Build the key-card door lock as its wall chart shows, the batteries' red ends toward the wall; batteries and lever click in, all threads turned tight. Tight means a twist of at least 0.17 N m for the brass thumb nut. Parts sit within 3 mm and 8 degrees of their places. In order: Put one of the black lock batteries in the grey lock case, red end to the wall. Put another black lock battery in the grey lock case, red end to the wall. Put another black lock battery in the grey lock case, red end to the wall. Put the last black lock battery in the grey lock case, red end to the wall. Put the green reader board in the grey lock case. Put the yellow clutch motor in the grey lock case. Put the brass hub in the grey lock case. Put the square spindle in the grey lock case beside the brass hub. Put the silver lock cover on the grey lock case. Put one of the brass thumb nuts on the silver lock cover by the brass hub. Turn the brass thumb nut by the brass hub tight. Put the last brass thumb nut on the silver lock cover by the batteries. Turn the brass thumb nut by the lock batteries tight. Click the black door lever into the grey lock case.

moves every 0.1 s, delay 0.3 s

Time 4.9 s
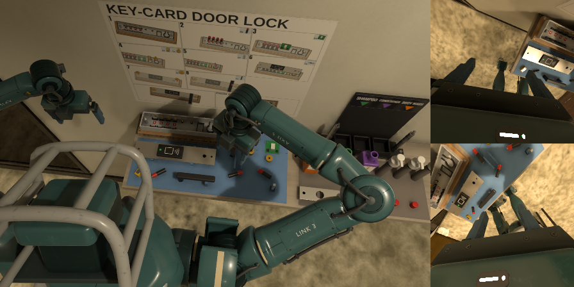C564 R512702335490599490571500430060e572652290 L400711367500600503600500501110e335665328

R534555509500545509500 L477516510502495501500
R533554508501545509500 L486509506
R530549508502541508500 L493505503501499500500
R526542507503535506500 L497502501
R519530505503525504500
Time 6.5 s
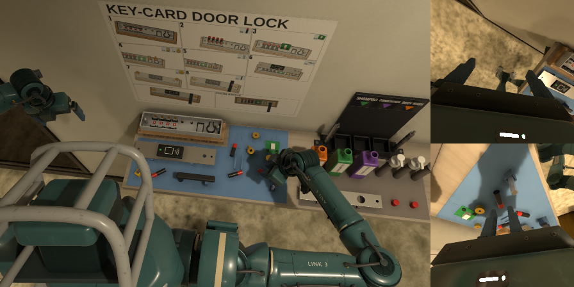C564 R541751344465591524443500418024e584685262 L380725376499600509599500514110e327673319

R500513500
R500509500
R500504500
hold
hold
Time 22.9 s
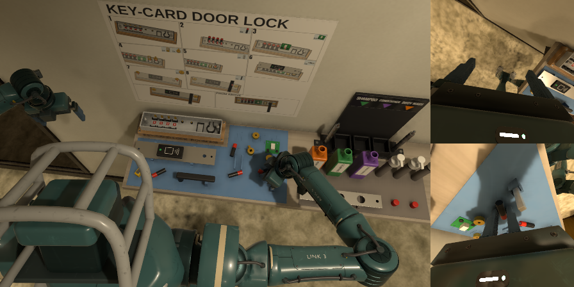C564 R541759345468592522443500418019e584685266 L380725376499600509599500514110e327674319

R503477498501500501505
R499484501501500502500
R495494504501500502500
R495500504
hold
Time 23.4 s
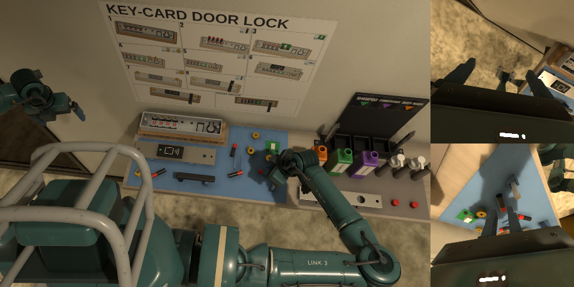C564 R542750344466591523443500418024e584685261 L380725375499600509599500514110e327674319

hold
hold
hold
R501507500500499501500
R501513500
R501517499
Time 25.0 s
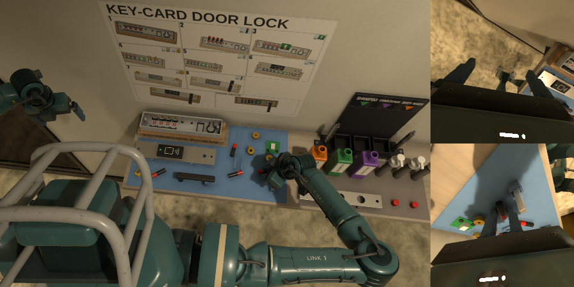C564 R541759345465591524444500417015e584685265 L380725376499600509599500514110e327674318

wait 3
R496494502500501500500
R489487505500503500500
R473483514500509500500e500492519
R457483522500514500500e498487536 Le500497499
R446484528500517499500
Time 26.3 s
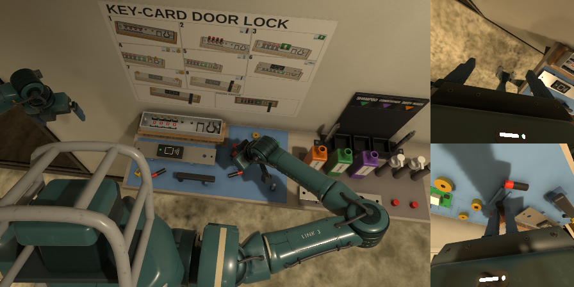C564 R516749357474591532423500436013e581679285 L380725376499600509599500514110e327673318

R441490530500520500500
R441491529501520500500
R441493529501520501500e439495548
R441494529501519501500e433497542
R441494529501519500500e430501535
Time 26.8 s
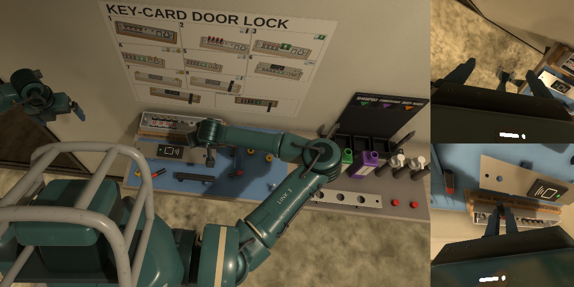C564 R485744372486591539406500466013e561672319 L380725376499600509599500514110e327673318

R441497528501519500500e427504528
R447501525501518500500
R456505521500515500500
R473510514500509500500
R488512507
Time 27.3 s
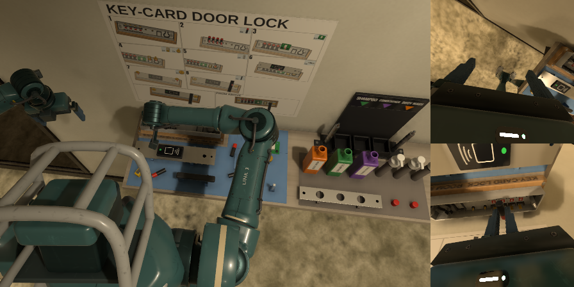C564 R452742388502591542400501503013e520673341 L380725376499600509599500514110e327673318

R499509502501501501500
hold
R501501500500500500500
hold
hold
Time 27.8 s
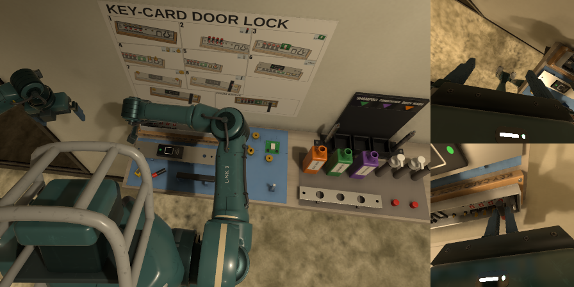C564 R444746391505591542401500512013e509677342 L380725376499600509599500514110e327673318

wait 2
R501501500499500501500
R501503500
R500506500499500501500
R499509499
R500511499
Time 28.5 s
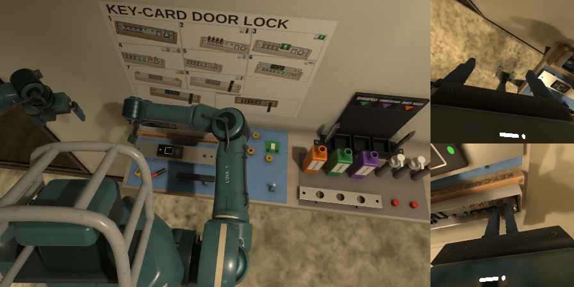C564 R445746391504591541401500512013e510677342 L380725376499600509599500514110e327673318

R500511500
R500510500
R500511500
R501510500
hold
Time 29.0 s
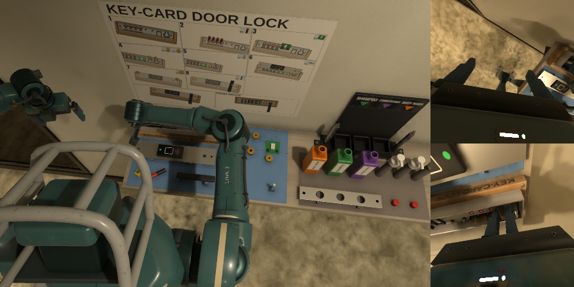C564 R445750391504591541401499512013e510680343 L380725375499600509599500514110e327673318

hold
R501502500
R501498500
R500497500
hold
hold
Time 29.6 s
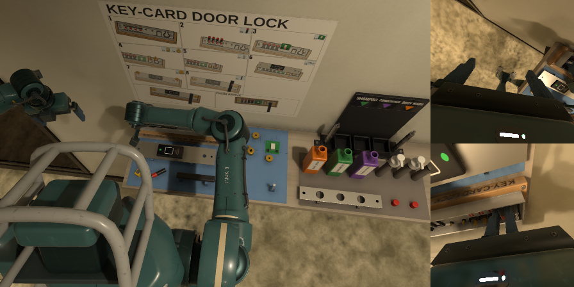C564 R445751391504591541401499512013e510680343 L380725376499600509599500514110e327673318

hold
R500499500500500500510
R500500500500500500504
hold
hold
hold
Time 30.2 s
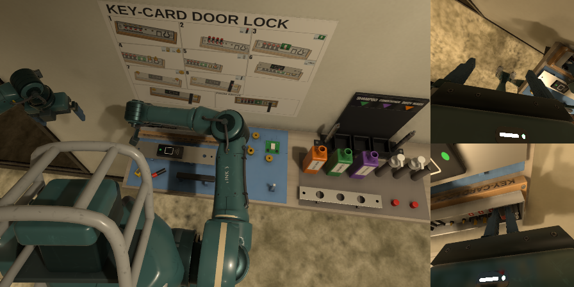C564 R445751391504591540401499512019e510680343 L380725376499600509599500514110e327673318

hold
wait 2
R500493497
R500485491500501500500
R501479478496508501500
R503481464492517502507
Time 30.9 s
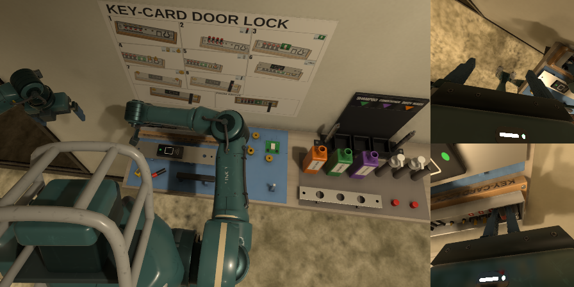C564 R445751391504592540401499512017e510680343 L380725376499600509599500514110e327673318

R506492452487526504500e505493499
R508503445483533506500e510500499
R510511441482537509500e518510499
R509513442483537511500
R509514447485534512500
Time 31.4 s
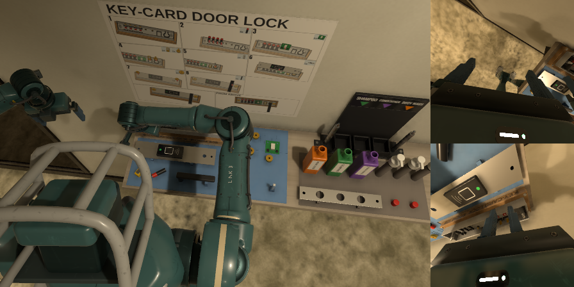C564 R446744374509596526407498538024e512675342 L380725376499600509599500514110e327673318

R507512455488530511500
R506510467492522509500
R503506479495514506500
R501503490
hold
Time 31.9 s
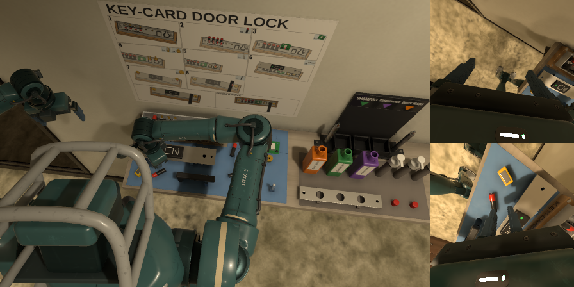C564 R451750348497600498445500583024e525682341 L380725376499600509599500514110e327673318

R500501499499500500500
R500500500
hold
hold
hold
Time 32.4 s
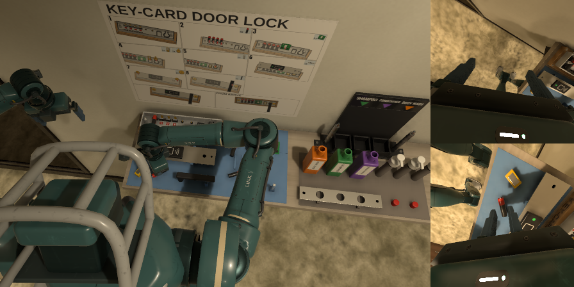C564 R452751344493600495452501587024e529685339 L380725376499600509599500514110e327673318

R500506500
R501512500501500501500
R501516500
R501515500
R500513500
R499509500
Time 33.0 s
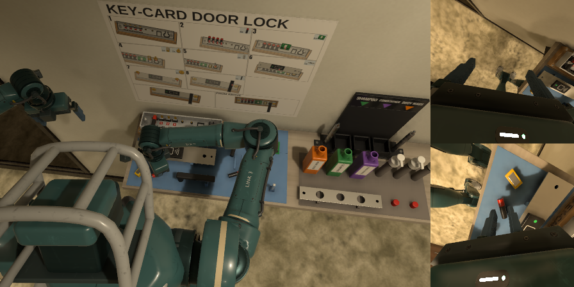C564 R452754344492600496452500587024e529686339 L380725376499600509599500514110e327673318

hold
R500502500
hold
R501500500500500499483
hold
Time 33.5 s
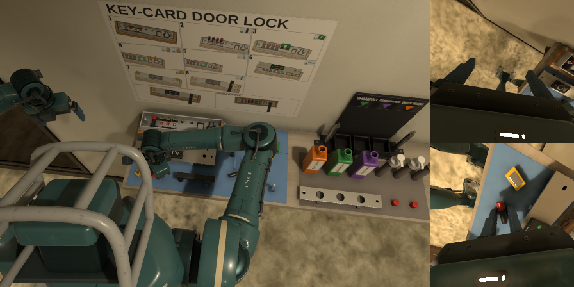C564 R452759344492600496452500587024e529689339 L380725376499600509599500514110e327673318

hold
hold
hold
hold
hold
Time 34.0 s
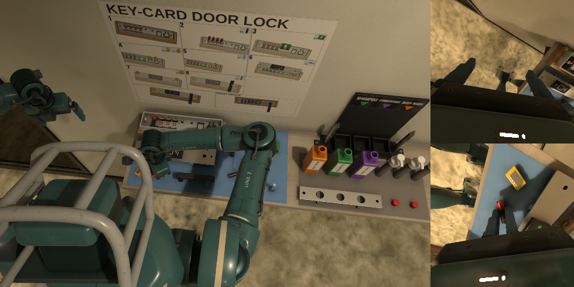C564 R452759344493600496452500587013e529689339 L380725376499600509599500514110e327673318

hold
R500492502500497501500
R499485504500492500500
R499480510500477500500
R499480515500461500500
R500483518499452500500
R500486519500449500500
R500489520500449500500
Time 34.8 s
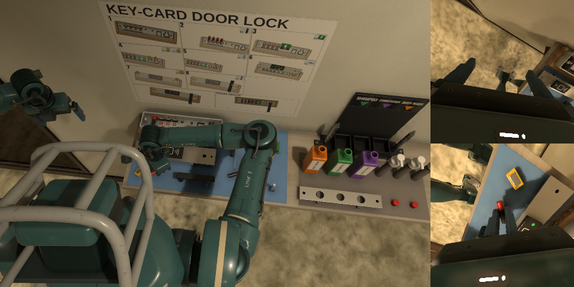C564 R452754346493600495439500579013e529686339 L380725376499600509599500514110e327673318

R500490520500448500500
R499492520500448500500
R499493520500448500500
R500493520500448500500
R500494520500447500500
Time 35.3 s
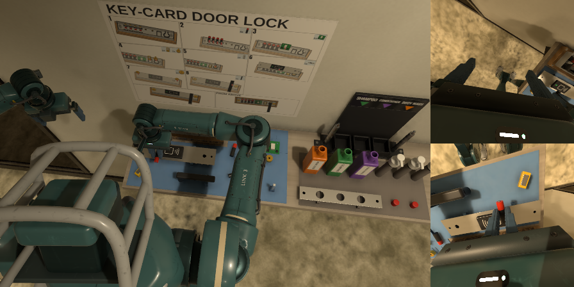C564 R451747356500600491400500502013e524683341 L380725376499600509599500514110e327673318

R499495520500447500500
R499495520500447500500
R500495520500448500500
R500496520500448500500
R500497520500448500500
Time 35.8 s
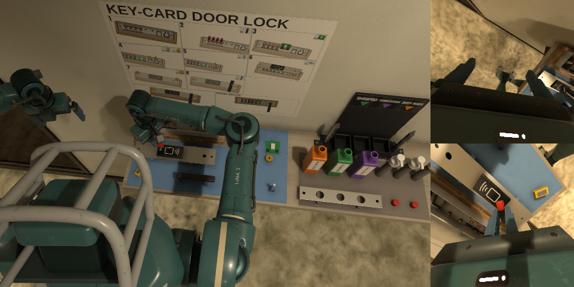C564 R451744366507600494439499421013e517682342 L380725376499600509599500514110e327673318

R500498519500448500500
R500499519500448500500
R499499520500447500500
R499500520499448500500
R500502520499448500500
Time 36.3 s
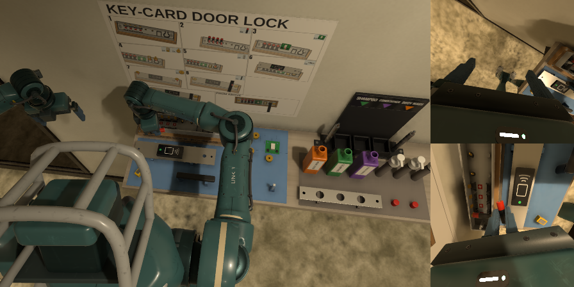C564 R451742378508600503536500407013e513681342 L380725376499600509599500514110e327673318

R500505518500453500500
R500507515500460500500
R500509510500472500500
R500510505500485500500
R500507501
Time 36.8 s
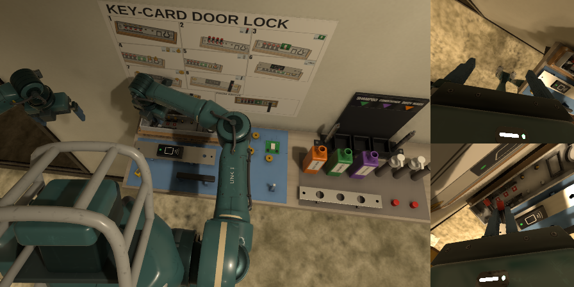C564 R451742387503600508592500462013e512682343 L380725376499600509599500514110e327673318

R500503500
hold
R500500500500500500500
hold
hold
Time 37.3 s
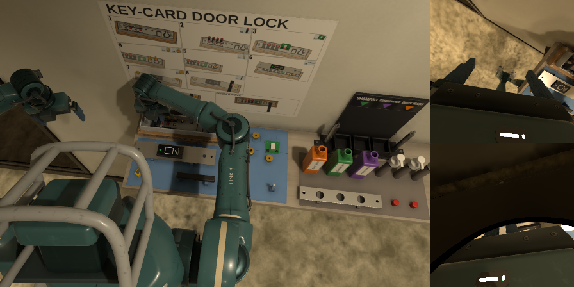C564 R450746390501600508599500488013e512685343 L380725376499600509599500514110e327673318

hold
R500501500
R500502501499499501500
R500506501
R500509500499500501500
R500510500
R500510500
R500511500
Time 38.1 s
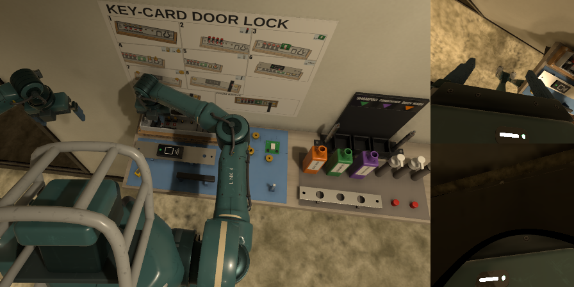C564 R450748390500600507599501489013e512686343 L380725376499600509599500514110e327673318

R501511500
R500509500
hold
hold
R500502500
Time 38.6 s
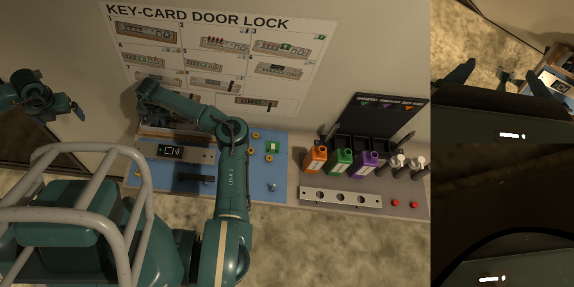C564 R450752390500600507599501489013e511688343 L380725375499600509599500514110e327673318

R500498500
hold
R500497500
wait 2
R501499500500500500510
R501499500500500500504
R501500500
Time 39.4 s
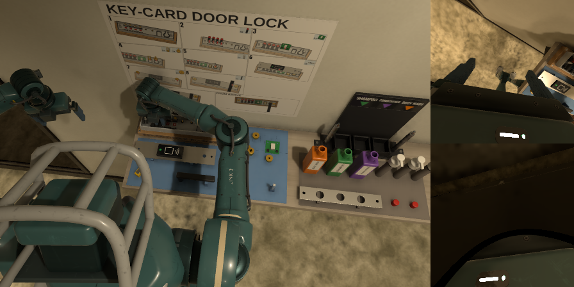C564 R450751390500600507599501489013e511688343 L380725376499600509599500514110e327673318

hold
hold
hold
hold
R500492499
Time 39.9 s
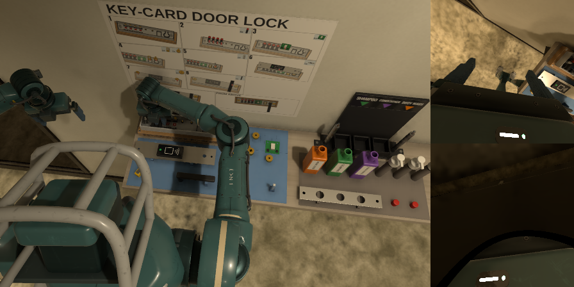C564 R451751390500600507599501489017e512688343 L380725376499600509599500514110e327673318

R503483497500502500507
R517478486500509500500
R533481474499517500500
R545489466498524500500
R550498462498527501500
R552504460498528501500
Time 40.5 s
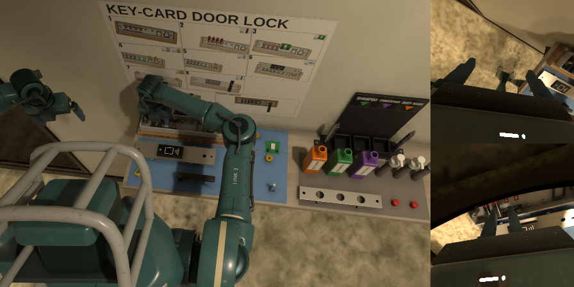C564 R455745386501600507598501481024e516684342 L380725376499600509599500514110e327673318

R553506460498528501500
R553508460497528501500e552499469
R553510460497528501500
R553511460498528501500
R552511461498528501500
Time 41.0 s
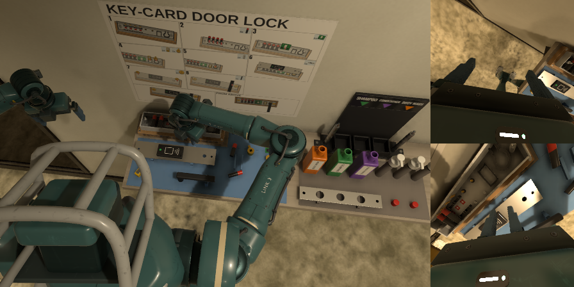C564 R481744367501600504578502438024e545682333 L380725376499600509599500514110e327673318

R547511464498525501500
R540510469498522500500
R529508478499516500500
R518505487499510500500
R508502494
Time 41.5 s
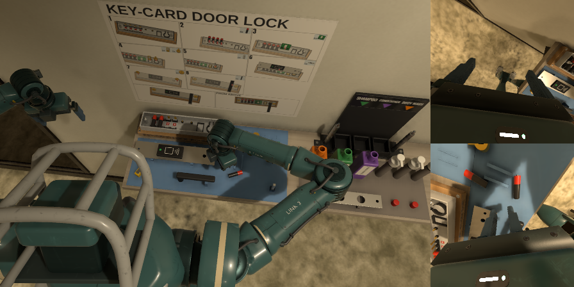C564 R509750346500600501538501408024e572685307 L380725376499600509599500514110e327673318

R503501498
hold
hold
hold
R500506500500501500500
R500512500
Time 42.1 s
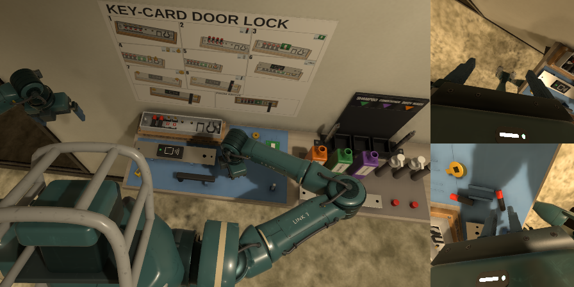C564 R514751343500600500530500405024e575685301 L380725376499600509599500514110e327673318

R500516500
R500516500
R500513500
R500509500
hold
R500502500
